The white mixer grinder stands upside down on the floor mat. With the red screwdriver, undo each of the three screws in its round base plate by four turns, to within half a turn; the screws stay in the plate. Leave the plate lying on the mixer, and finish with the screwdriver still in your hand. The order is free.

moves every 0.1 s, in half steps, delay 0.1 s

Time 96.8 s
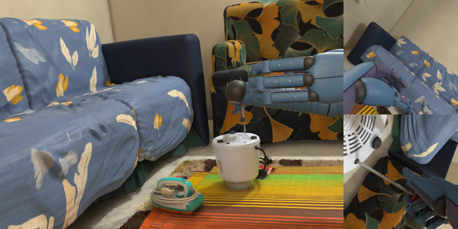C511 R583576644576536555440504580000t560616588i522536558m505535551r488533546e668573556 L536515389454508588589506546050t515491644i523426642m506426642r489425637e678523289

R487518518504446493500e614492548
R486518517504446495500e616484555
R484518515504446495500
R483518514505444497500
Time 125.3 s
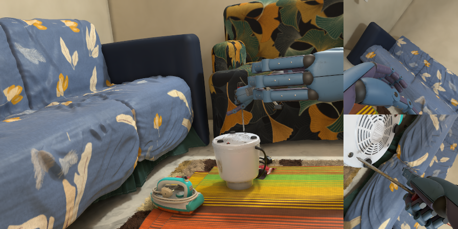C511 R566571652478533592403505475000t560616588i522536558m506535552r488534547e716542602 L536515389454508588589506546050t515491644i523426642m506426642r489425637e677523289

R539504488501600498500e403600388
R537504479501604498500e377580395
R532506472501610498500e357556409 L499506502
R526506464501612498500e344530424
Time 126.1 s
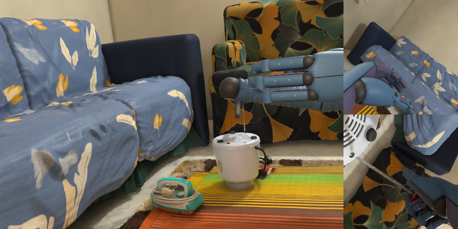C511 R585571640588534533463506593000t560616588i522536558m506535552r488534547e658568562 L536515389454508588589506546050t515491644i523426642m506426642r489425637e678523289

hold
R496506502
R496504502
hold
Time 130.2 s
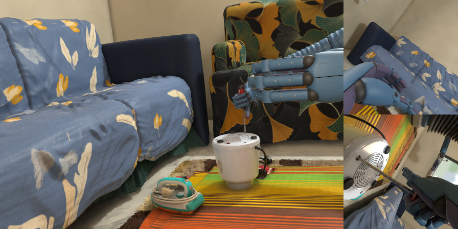C511 R551575634407534482521505402000t560616588i522537558m506535552r488534547e693511626 L536515389454508588589506546050t515491644i523426642m506426642r489425637e677523289

R498482509500514503500
R499490520502542501500
R505504528502564501500
R508506533499578502500 L497506500
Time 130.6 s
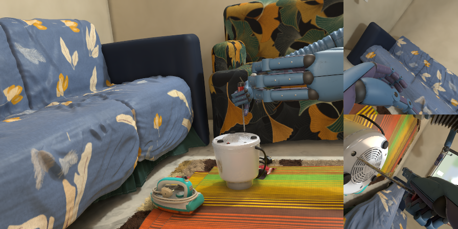C511 R551572637406533498504506400000t560616588i522537558m506535552r488534547e697509627 L536515389454508588589506546050t515491644i523426642m506426642r489425637e678523289

R513506534499584502500
R518506531500582500500
R522506527500578500500 L497506500
R525506524500580500500
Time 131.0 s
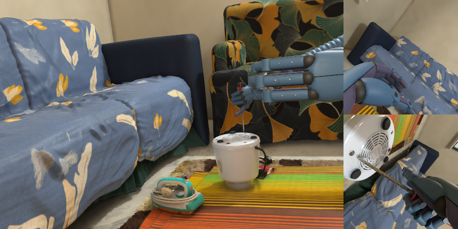C511 R554572646419532550449506414000t560616588i522537558m506535552r488534547e712508626 L536515389454508588589506546050t515491644i523426642m506426642r489425637e678523289

R530508520500586500500
R534508519500590500500
R542508515500594500500
R540506508500594500500
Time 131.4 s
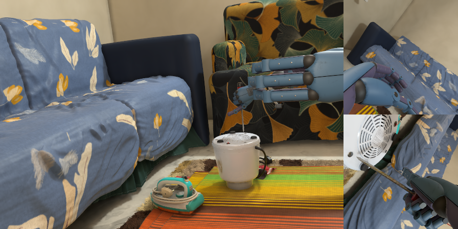C511 R562572652462533586410505458000t560616588i522537558m506535552r488534547e719530611 L536515389454508588589506546050t515491644i523426642m506426642r489425637e677523289

R540506500500596500500
R538506493501598498500
R537508484501600498500e394590391
R535506477501606498500e370568402 L499504502
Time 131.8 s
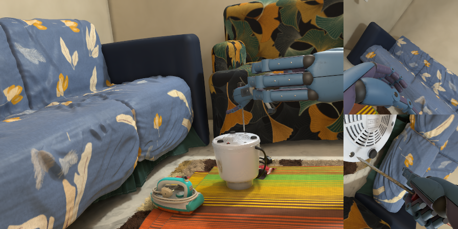C511 R575572652524533591403506523000t560616588i522537558m506535552r488534547e705559585 L536515389454508588589506546050t515491644i523426642m506426642r489425637e677523289

R530504468500610500500e350546414
R523506461500612500500e343522428
R514504459501604498500e349504437
R504504464500586497500e367498428
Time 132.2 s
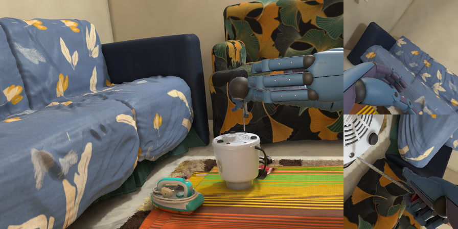C511 R584572643580534549446505584000t560616588i522537558m506535552r488534547e672570567 L536515389454508588589506546050t515491644i523426642m506426642r489425637e678523289

R499506473498562499500e408496445
R496506486498532499500e461498477
Re503502500
R496506502
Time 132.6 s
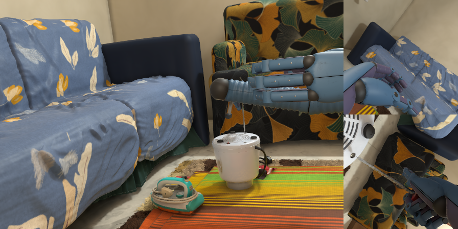C511 R586572636593533517480506598000t560616588i522537558m506535552r488534547e649568556 L536515389454508588589506546050t515491644i523426642m506426642r489425637e678523289

hold
hold
R497510503 L499504502
R497512503501500498500 L499504502
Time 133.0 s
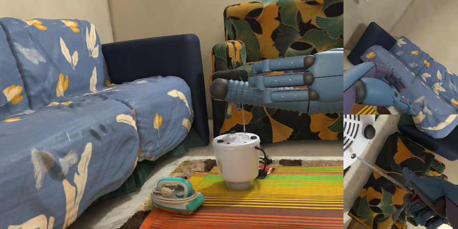C511 R585572636593533517480506598000t560616588i522537558m506535552r488534547e648568556 L536515389454508588589506546050t515491644i523426642m506426642r489425637e678523289

R499514502
R499516502
R497516503
R497514503
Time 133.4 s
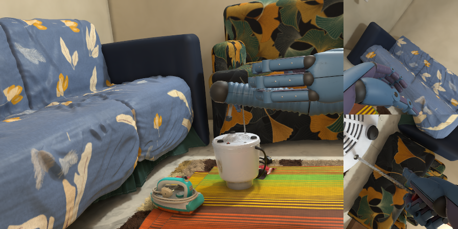C511 R586574636593532517480506598000t560616588i522537558m506535552r488534547e649568556 L536515389454508588589506546050t515491644i523426642m506426642r489425637e678523289

R497516503
R497518503499496502500
R497518510498482499500 L497504503
R497516519500462497500e575528496
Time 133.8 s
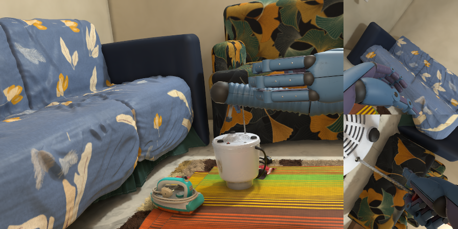C511 R585575637592534520477506597000t560616588i522537558m505535552r488534546e649568555 L536515389454508588589506546050t515491644i523426642m506426642r489425637e678523289

R495516527500440497500e611536500
R490516531501422496500
R485514532502414494500
R480514530502412494500
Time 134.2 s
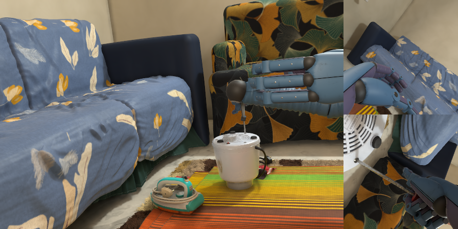C511 R583575644574535558437505577000t560616588i522536558m505535552r488534546e665573555 L536515389454508588589506546050t515491644i523426642m506426642r489425637e678523289

R475516526504412495500e669478576
R472516521505414497500e666456595
R470516517505414497500
R468516512504412498500
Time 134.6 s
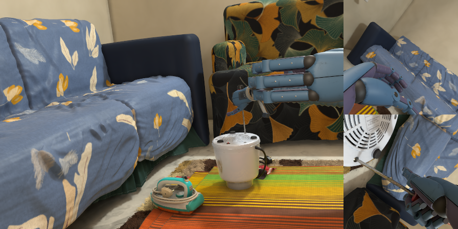C511 R575575651527534590404505526000t560616588i522536558m505535551r488534546e694570569 L536515389454508588589506546050t515491644i523426642m506426642r489425637e678523289

R466516505504414498500
R466516503504418498500
R466516497503420500500
R467516493503418500500
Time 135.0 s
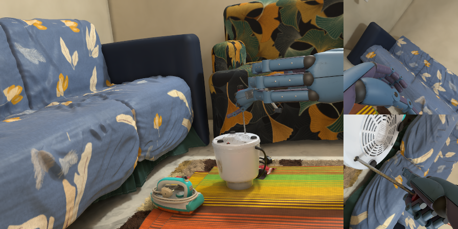C511 R565575652472534590405506468000t560616588i522536558m505535551r488534547e716551593 L536515389454508588589506546050t515491644i523426642m506426642r489425637e677523289

R471516488504422501500 L497504500
R474518488503426503500
R473518485502428504500e500370577
R476516482502424504500e494406550
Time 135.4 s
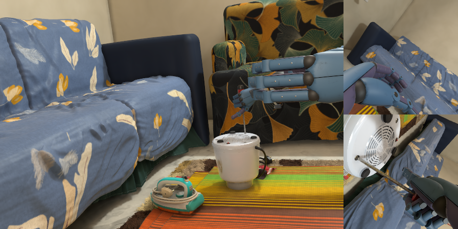C511 R557575648430533564434506425000t560616588i522536558m505535551r488534547e717519619 L536515389454508588589506546050t515491644i523426642m506426642r489425637e677523289

R478516473502418501500e487446528
R482518469502414501500
R488518468502414501500
R494518474502426501500
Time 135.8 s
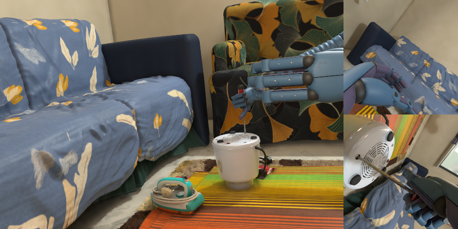C511 R552575640407533515486506401000t560616588i522536558m505535551r488534547e706509626 L536515389454508588589506546050t515491644i523426642m506426642r489425637e677523289

R497516482500444503500
R498502490500466503500 L499504502
R498488499502488504500
R499484510502518504500
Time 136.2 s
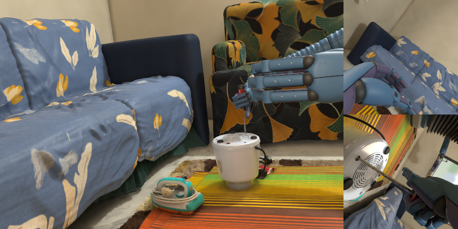C511 R551574634407534483520506402000t560616588i522536558m506535552r488534547e693512626 L536515389454508588589506546050t515491644i523426642m506426642r489425637e678523289

R500492521500544503500
R505502528500566503500
R511506533500578503500
R515506534499584502500
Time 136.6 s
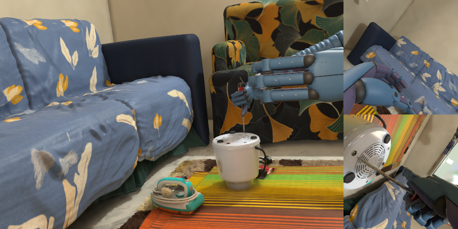C511 R552572640407532516485506401000t560616588i522536558m506535552r488534547e703509627 L536515389454508588589506546050t515491644i523426642m506426642r489425637e678523289

R518506531500582500500 L497506500
R520506525500578500500
R526504522500582500500
R531506519498590499500
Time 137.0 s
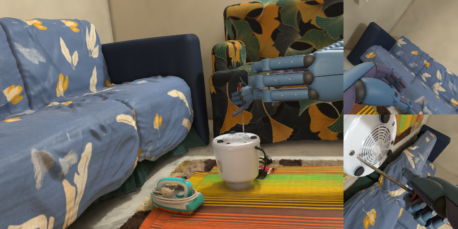C511 R556572648430532564434506425000t560616588i522536558m506535552r488534547e716512623 L536515389454508588589506546050t515491644i523426642m506426642r489425637e678523289

R538506517500594500500e540642392
R541506511500594500500e506648379
R543508505501594498500e472636379
R539504497503596500500e439618384
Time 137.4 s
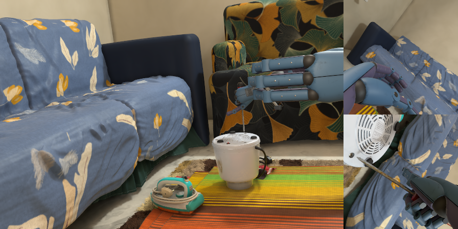C511 R567572652483533593402506480000t560616588i522536558m506535552r488534547e717541603 L536515389454508588589506546050t515491644i523426642m506426642r489425637e677523289

R538506490503596500500
R536506483500600500500
R534506476500606500500
R526504467501610498500e349538421
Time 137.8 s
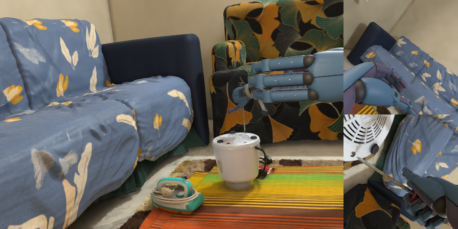C511 R579572650545534583412506546000t560616588i522536558m506535552r488534547e696564579 L536515389454508588589506546050t515491644i523426642m506426642r489425637e678523289

R518504460501610498500e345512441 L497504503
R510504461501598498500e356502437 L497504503
R502504467498580499500e375502422
R498506477498552499500e418502435
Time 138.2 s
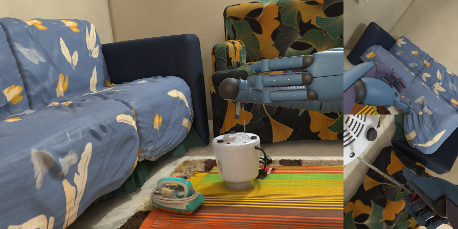C511 R585572639589533532464506593000t560616588i522536558m506535552r488534547e661569563 L536515389454508588589506546050t515491644i523426642m506426642r489425637e677523289

Re472502471
hold
hold
R496506502
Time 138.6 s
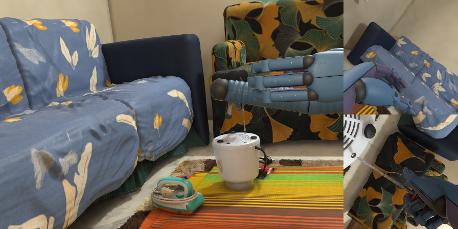C511 R586572636593533517479506598000t560616588i522536558m506535552r488534547e648568554 L536515389454508588589506546050t515491644i523426642m506426642r489425637e678523289

L499504502
R496506502
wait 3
R497508503
R497510503500502500500
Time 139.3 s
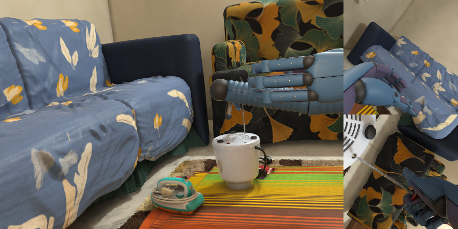C511 R585572636593533518479506598000t560616588i522536558m506535552r488534547e648568554 L536515389454508588589506546050t515491644i523426642m506426642r489425637e678523289

R497514503
R497514503
R497516503
R497514503
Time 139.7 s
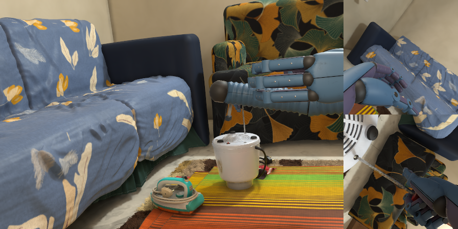C511 R585573636593533517480506598000t560616588i522536558m506535552r488534547e648568554 L536515389454508588589506546050t515491644i523426642m506426642r489425637e678523289

R497516503
R497516503500496500500
R495516509500482500500
R496516517500462497500
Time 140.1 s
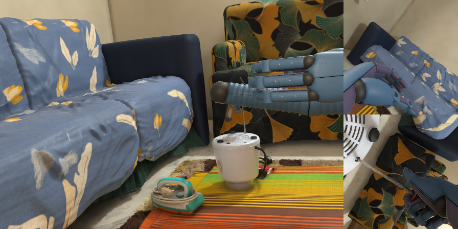C511 R585575637592534519478506597000t560616588i522536558m505535552r488534546e648568554 L536515389454508588589506546050t515491644i523426642m506426642r489425637e678523289

R494516526500442497500
R492516530501426496500
R487514531501418496500e659516544
R481514528502416494500e665500560
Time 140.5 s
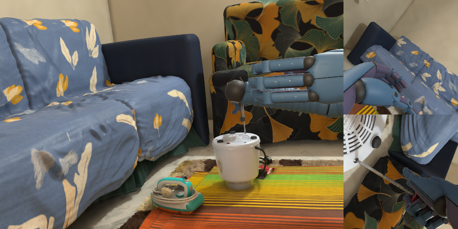C511 R583575644575535556438505579000t560616588i522536558m505535552r488534546e665573556 L536515389454508588589506546050t515491644i523426642m506426642r489425637e678523289

R478514526504416495500e663484571
R473514522503416497500e660464584
R472514518504416498500e657442600
R468514512504416498500e648420613
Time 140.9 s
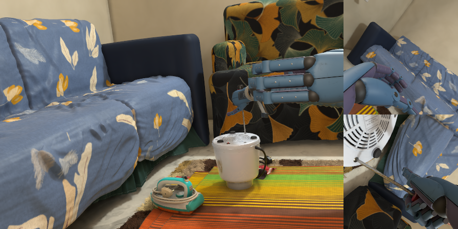C511 R575575651530534589405506530000t560616588i522536558m505535552r488534546e693570568 L536515389454508588589506546050t515491644i523426642m506426642r489425637e678523289

R468516507504418498500e636398624
R468516504504418498500
R469516500503420500500
R467516495503422500500e574356619
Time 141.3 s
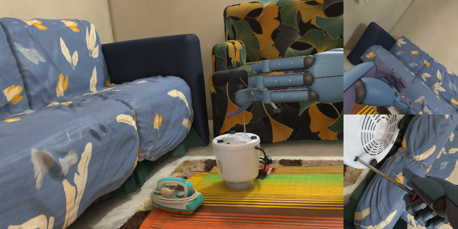C511 R566575652477533591404506473000t560616588i522536558m505535551r488534547e714552592 L536515389454508588589506546050t515491644i523426642m506426642r489425637e678523289

R469516490502426501500
R474516488503430503500
R475516486503432503500
R476516485503434503500e497378568
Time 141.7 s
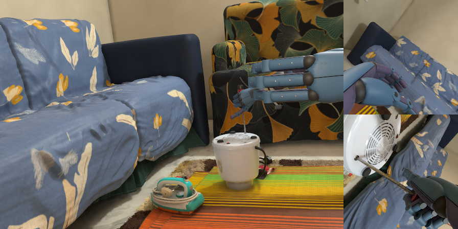C511 R558575649436533569429506430000t560616588i522536558m505535551r488534547e719524616 L536515389454508588589506546050t515491644i523426642m506426642r489425637e678523289

R477516483500434503500e496418541
R480516477500428503500e493452523
R484516473502422501500e481472516
R491516474502426501500
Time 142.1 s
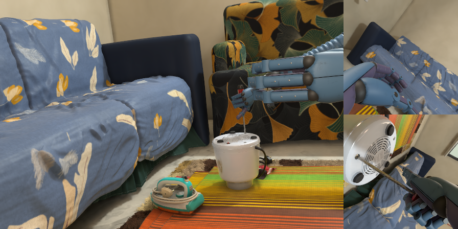C511 R553574642411533530470506405000t560616588i522536558m505535551r488534547e709508627 L536515389454508588589506546050t515491644i523426642m506426642r489425637e677523289

R494516479500438503500
R496508486500458503500
R497492495
R499486502
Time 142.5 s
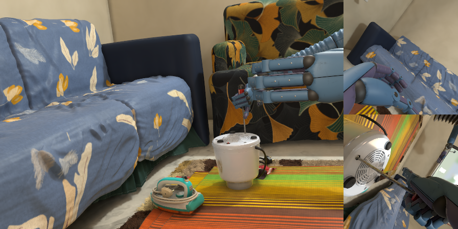C511 R551574636406534496507506400000t560616588i522536558m506535552r488534547e698510627 L536515389454508588589506546050t515491644i523426642m506426642r489425637e678523289

R499488504
hold
R500506503
hold
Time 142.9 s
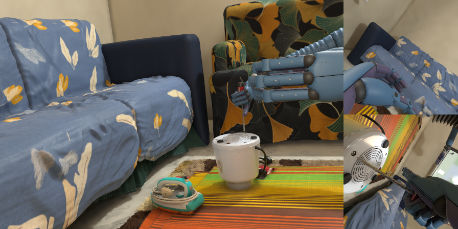C511 R551572636405532495508506400000t560616588i522536558m506535552r488534547e698509627 L536515389454508588589506546050t515491644i523426642m506426642r489425637e678523289

R499496507500510500500
R498478517500530497500
R498474524500554497500
R495486525500572500500
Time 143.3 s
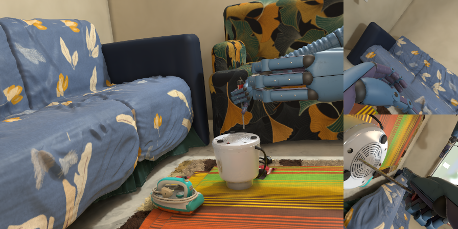C511 R551568639406533509493506400000t560616588i522536558m506535552r488534547e701507628 L536515389454508588589506546050t515491644i523426642m506426642r489425637e678523289

R490502523500582500500
R489506519500586500500
R490506515500586500500
R491508508498586499500
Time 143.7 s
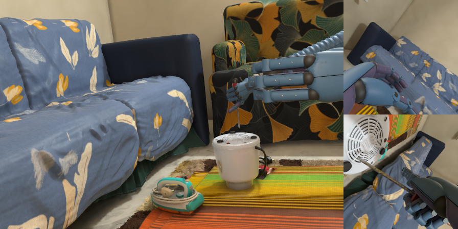C511 R549567645426533558440506420000t560616588i522536558m506535552r488534547e710506627 L536515389454508588589506546050t515491644i523426642m506426642r489425637e678523289

R490506502500588500500
R491508495500590500500
R491508492500590500500e446608430
R490506487501592498500e415600424
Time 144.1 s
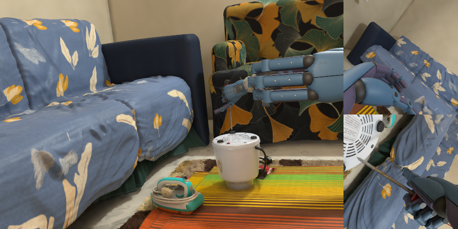C511 R550567647473534590405506470000t560616588i522536558m506535552r488534547e704529615 L536515389454508588589506546050t515491644i523426642m506426642r489425637e677523289

R488506480501592498500e390592416
R488506471501594498500e372578409
R487506466501596498500e355558408
R484504460501598498500e344534411
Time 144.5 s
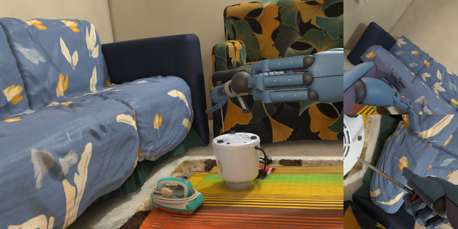C511 R552567643534534588406506534000t560616588i522536558m506535552r488534547e678551596 L536515389454508588589506546050t515491644i523426642m506426642r489425637e678523289

R485506456501600498500e342510420
R485510456501596498500e355494426
R492526464500578500500e389496426
R495540475500556500500e431502436
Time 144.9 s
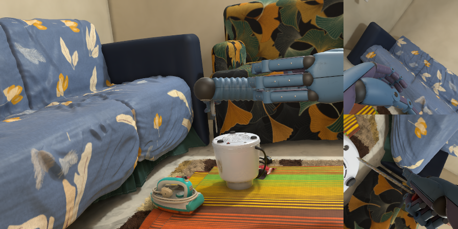C511 R553568632582533547448506585000t560616588i522536558m506535552r488534547e643555576 L536515389454508588589506546050t515491644i523426642m506426642r489425637e678523289

R498532487501530498500e476504469
hold
hold
R495506503
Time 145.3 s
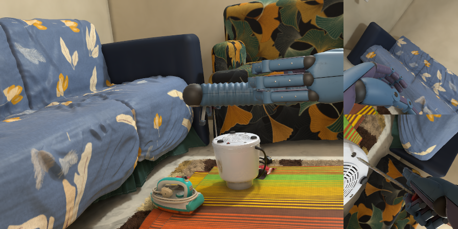C511 R553572628589533531465506594000t560616588i522536558m506535552r488534547e630554565 L536515389454508588589506546050t515491644i523426642m506426642r489425637e678523289

hold
R495506503
R495508503
R492510503e521512503
R492514503e520516496
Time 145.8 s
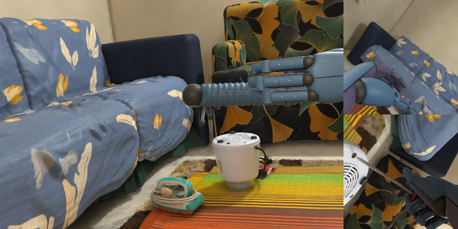C511 R553572628589533531465506594000t560616588i522536558m506535552r488534547e629554565 L536515389454508588589506546050t515491644i523426642m506426642r489425637e678523289

R495518503498500499500e522516495
R496518505e526514501
R495514503500500500500e526512506
R496512505
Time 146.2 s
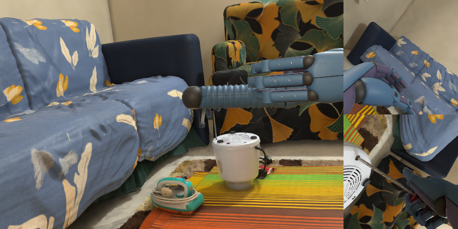C511 R553574628589533531465507594000t560616588i522536558m506535552r488534547e628555561 L536515389454508588589506546050t515491644i523426642m506426642r489425637e678523289

R496514505
R495514503
R495518503
R495520506500492500500e540522505
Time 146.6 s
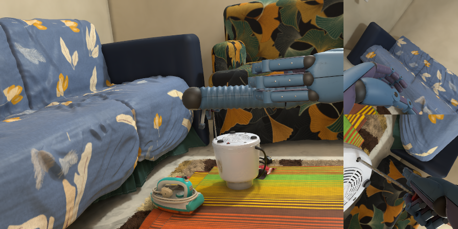C511 R552575628589533531465506594000t560616588i522536558m506535552r488534547e628555560 L536515389454508588589506546050t515491644i523426642m506426642r489425637e678523289

R497520510500480497500e555536497
R497518516501466496500e575544504
R493518520502454494500
R492518522502448494500
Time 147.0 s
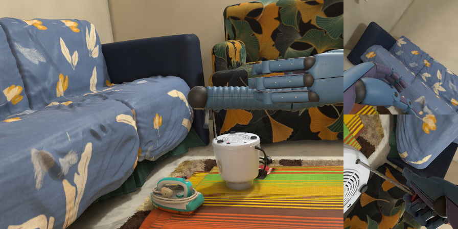C511 R551576631582535546450505586000t560616588i522536558m505535552r488534546e633559559 L536515389454508588589506546050t515491644i523426642m506426642r489425637e678523289

R489518519502446494500
R487518518504446493500
R486518517505446494500
R484520515505446494500
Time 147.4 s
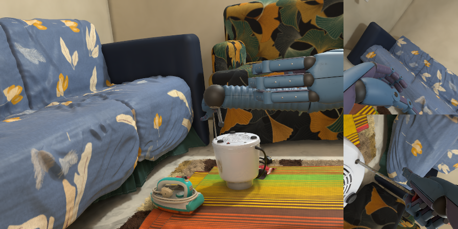C511 R547576637559535573421505561000t560616588i522536558m505535551r488533546e649565564 L536515389454508588589506546050t515491644i523426642m506426642r489425637e678523289

R484520515504446495500
R483520514504446495500
R481520513507446495500e604480576
R479520509508444497500e600470580
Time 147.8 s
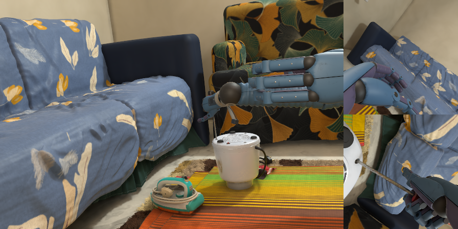C511 R542576640528536589404505528000t560616588i522536558m505535551r488533546e665565573 L536515389454508588589506546050t515491644i523426642m506426642r489425637e678523289

R479520506507444498500e597462580
R479520503504444498500
R478520505506444500500
R479520503506446500500
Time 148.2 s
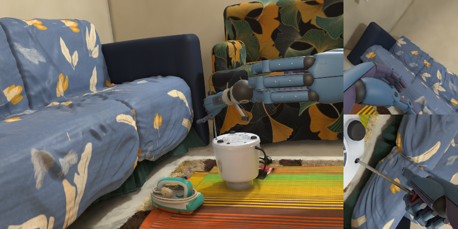C511 R536576642492535593401505490000t560616588i522536557m505535551r488533546e679559586 L536515389454508588589506546050t515491644i523426642m506426642r489425637e678523289

R480520499506446500500
R479520497506444500500
R478520495504444501500
R480522493504444501500
